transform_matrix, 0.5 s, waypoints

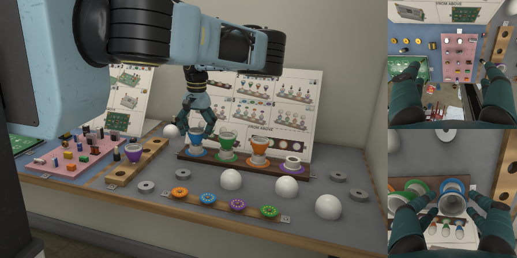R 513 -173 88, 0 0 -100, 3 100 0, 56, tips 18 -36 131, 19 36 131, -19 36 131, -19 -36 131. L 461 217 248, 0 0 -100, 0 -100 0, 112, tips 19 66 131, 19 -66 131, -19 -66 131, -19 66 131. Base. Camera -360 -466 469, 88 30 -38, 33 -94 1
right matrix: -1.000 0.030 -0.002 0.513 0.030 1.000 -0.001 -0.173 0.002 -0.001 -1.000 0.088; gripper: 0.056; thumb: 0.018 -0.036 0.131; index: 0.019 0.036 0.131; middle: -0.019 0.036 0.131; ring: -0.019 -0.036 0.131
left matrix: 1.000 0.001 0.004 0.461 0.001 -1.000 0.002 0.217 0.004 -0.002 -1.000 0.248; gripper: 0.112; thumb: 0.019 0.066 0.131; index: 0.019 -0.066 0.131; middle: -0.019 -0.066 0.131; ring: -0.019 0.066 0.131
base: 0.000 0.000 0.000

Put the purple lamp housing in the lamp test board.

right matrix: -0.893 -0.449 0.001 0.492 -0.449 0.893 0.000 -0.150 0.000 0.000 -1.000 0.135; gripper: 0.060; thumb: 0.018 -0.038 0.131; index: 0.019 0.038 0.131; middle: -0.019 0.038 0.131; ring: -0.019 -0.038 0.131
left matrix: 1.000 0.000 0.004 0.461 0.000 -1.000 -0.002 0.216 0.004 0.002 -1.000 0.248
